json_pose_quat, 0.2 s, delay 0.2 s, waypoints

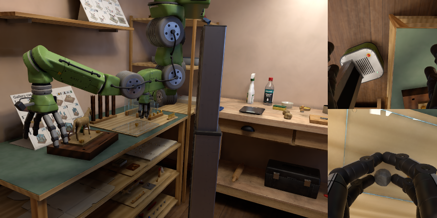R 260 -472 894, -1 -1 -100, 14 99 -1, 0, tips 18 -6 146, 18 7 146, -18 20 147, -18 -20 146. L 440 449 1046, 0 0 -100, 92 -39 0, 126, tips 18 74 147, 18 -74 147, -18 -74 147, -18 74 147. Base. Camera -18 1244 1356, 8 -97 -23, -99 -10 4
{"right": {"position": [0.260, -0.472, 0.894], "rotation": [0.004, -0.069, -0.998, 0.004], "gripper": 0.000, "thumb": [0.018, -0.006, 0.146], "index": [0.018, 0.007, 0.146], "middle": [-0.018, 0.020, 0.147], "ring": [-0.018, -0.020, 0.146]}, "left": {"position": [0.440, 0.449, 1.046], "rotation": [0.001, -0.835, -0.551, 0.002], "gripper": 0.126, "thumb": [0.018, 0.074, 0.147], "index": [0.018, -0.074, 0.147], "middle": [-0.018, -0.074, 0.147], "ring": [-0.018, 0.074, 0.147]}, "base": [0.000, 0.000, 0.000]}

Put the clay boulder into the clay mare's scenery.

{"right": {"position": [0.317, -0.386, 0.911], "rotation": [0.000, -0.070, -0.998, -0.002], "thumb": [0.018, -0.003, 0.145], "index": [0.018, 0.003, 0.144], "middle": [-0.018, 0.016, 0.146], "ring": [-0.018, -0.015, 0.146]}, "left": {"position": [0.439, 0.449, 1.046], "rotation": [0.000, -0.836, -0.548, 0.002]}}
